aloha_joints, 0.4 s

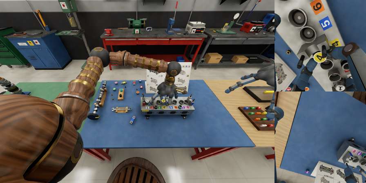R joints 68 101 -79 98 103 -99 -58, 652 -456 302, 0 0 -100, 0 100 0, 195, tips 0 -110 179, 146 0 157, 0 109 179, -146 0 157. L joints 25 94 -95 108 92 -84 120, 602 -11 126, 0 0 -100, -79 -61 0, 26, tips 0 23 179, 116 0 177, 1 -23 179, -116 0 177. Torso joints 265. Base. Head 20 46. Camera 113 25 691, 65 24 -72, 35 -94 0
[0.442, 1.646, -1.657, 1.887, 1.612, -1.459, 2.094, 0.13, 0.000, 0.023, 0.179, 0.116, 0.000, 0.177, 0.001, -0.023, 0.179, -0.116, 0.000, 0.177, 1.194, 1.768, -1.387, 1.709, 1.792, -1.720, -1.021, 1.00, 0.000, -0.110, 0.179, 0.146, 0.000, 0.157, 0.000, 0.109, 0.179, -0.146, 0.000, 0.157, 0.265, 0.000, 0.000, 0.000, 0.353, 0.799]

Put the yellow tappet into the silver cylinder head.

[0.446, 1.659, -1.633, 1.888, 1.632, -1.478, 2.092, 0.16, 0.000, 0.026, 0.179, 0.115, 0.000, 0.177, 0.001, -0.025, 0.179, -0.116, 0.000, 0.176, 1.194, 1.768, -1.386, 1.710, 1.792, -1.720, -1.021, 1.00, 0.000, -0.110, 0.179, 0.146, 0.000, 0.157, 0.000, 0.109, 0.179, -0.146, 0.000, 0.157, 0.265, 0.000, 0.000, 0.000, 0.353, 0.799]
